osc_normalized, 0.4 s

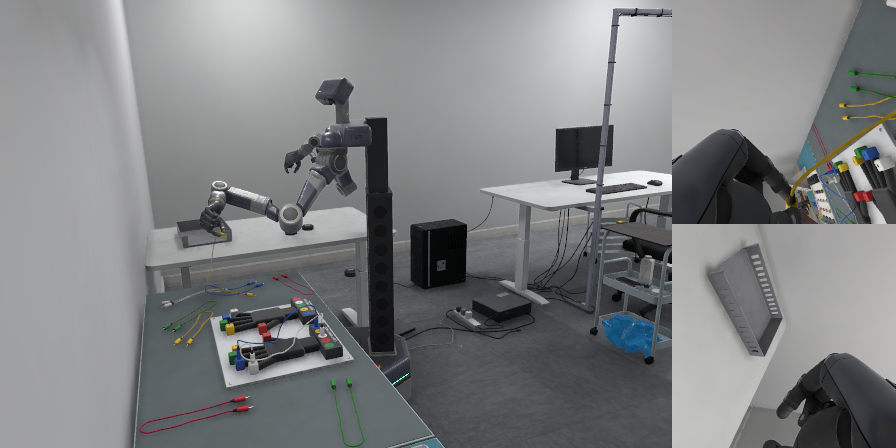R 322 -446 1075, 20 -61 -76, 95 31 0, 11, tips 15 28 124, 15 65 125, 6 44 74, -10 40 66, -21 39 59. L 474 533 1007, -63 62 -47, -70 -72 -1, 0, tips 14 -37 124, 16 -58 126, 7 -45 63, -10 -43 56, -22 -42 51. Base. Camera 26 2180 1451, 2 -97 -25, -100 -1 -4

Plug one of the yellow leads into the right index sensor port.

[0.000, 0.000, 0.000, 0.000, 0.000, 0.000, 0.77, 0.000, 0.000, 0.000, 0.000, 0.000, 0.000, 0.000, 0.000, 0.000, 0.000, 0.000, 0.000, 0.000, 0.000, 0.000, 0.074, -0.044, 0.588, 0.037, 0.046, -0.268, 1.00, 0.000, 0.000, 0.000, 0.000, 0.000, 0.000, 0.000, 0.006, 0.001, 0.002, 0.002, 0.009, 0.000, 0.000, 0.000, 0.000, 0.000, 0.000]
